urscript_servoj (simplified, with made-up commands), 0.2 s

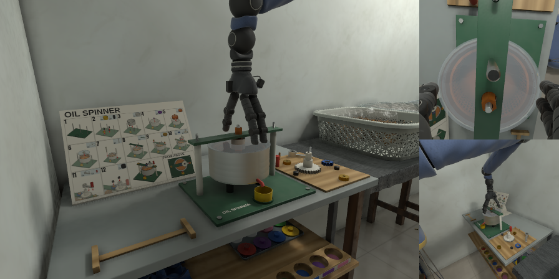R joints 107 27 -118 103 -66 9 6, 762 -104 186, 1 1 -100, -93 37 -1, 152, tips 0 -91 177, 15 89 179, -15 89 179. Torso joints 747. Base. Camera 348 505 353, 65 -72 -25, -75 -66 -4
servoj([1.8636, 0.4670, -2.0639, 1.7976, -1.1572, 0.1622, 0.1098])
rq_move(0)
set_thumb([0.000, -0.091, 0.177])
set_index([0.015, 0.089, 0.179])
set_middle([-0.015, 0.089, 0.179])
set_torso([0.747])
set_base([0.000, 0.000, 0.0000])

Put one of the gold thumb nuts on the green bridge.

servoj([1.8655, 0.4684, -2.0630, 1.7991, -1.1587, 0.1635, 0.1098])
set_thumb([0.000, -0.092, 0.176])
set_index([0.015, 0.091, 0.178])
set_middle([-0.015, 0.090, 0.178])
set_base([0.000, 0.000, 0.0001])
